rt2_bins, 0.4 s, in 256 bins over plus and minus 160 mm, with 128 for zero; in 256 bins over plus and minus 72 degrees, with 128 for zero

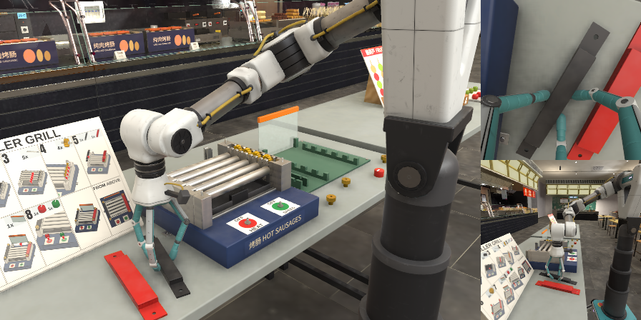R 472 142 793, 0 0 -100, 42 91 0, 37, tips 0 -26 200, 21 13 200, -21 13 200. Base. Camera -140 641 1326, 57 -73 -37, -80 -61 -2

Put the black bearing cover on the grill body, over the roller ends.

0 128 128 128 128 128 128 255 128 138 123 114 119 121 142 119 121 128 128 128
